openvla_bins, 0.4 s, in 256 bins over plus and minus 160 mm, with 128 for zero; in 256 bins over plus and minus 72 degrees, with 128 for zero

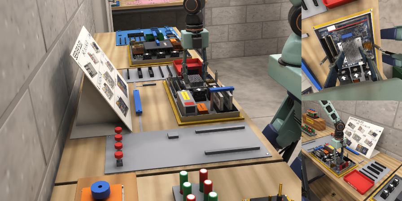R 172 -90 1340, 6 92 40, 99 -9 7, 56. Base. Camera 511, -6 -92 -40

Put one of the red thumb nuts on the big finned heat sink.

126 116 122 128 127 128 104 128 128 128
